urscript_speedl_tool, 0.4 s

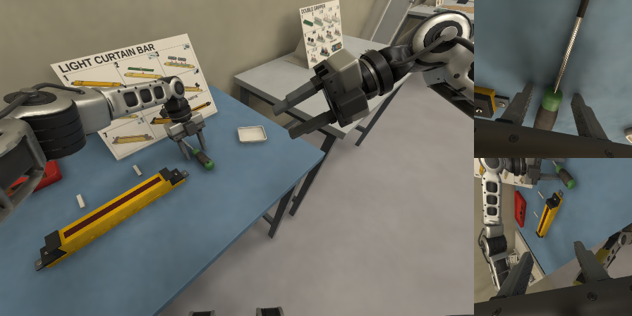R 95 210 276, -80 59 -3, 59 80 2, 60. L -141 448 424, 20 96 -22, 74 0 67, 55. Base. Head -2 49. Camera 465, 0 75 66, 100 0 0

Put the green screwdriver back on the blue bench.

speedl(in_tool([0.000, 0.000, 0.000, 0.00, 0.00, 0.00]), a=5) # right
rq_move(116) # right
speedl(in_tool([0.000, 0.001, -0.055, 0.00, 0.00, 0.00]), a=5) # left
rq_move(127) # left
set_base([0.000, 0.000, 0.000])
set_head([0.00, 0.00])
